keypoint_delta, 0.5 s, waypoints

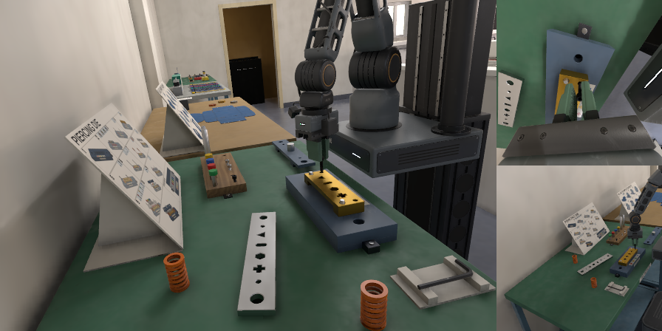R 145 265 749, 0 100 -1, 81 0 59, 12. Base. Camera 371, -4 34 94, 99 11 0

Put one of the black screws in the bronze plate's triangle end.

R500512500509500506491500493 B500500500
